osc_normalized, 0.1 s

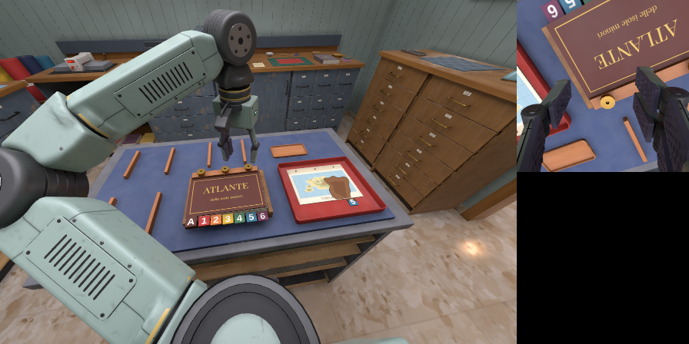R 598 -23 1061, 0 0 -100, 43 90 0, 60. Base. Camera 236 -13 1351, 70 -11 -71, -16 -99 0

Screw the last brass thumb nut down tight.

[-0.023, 0.007, 0.017, 0.002, 0.002, 0.034, 0.00, 0.000, 0.000, 0.000]
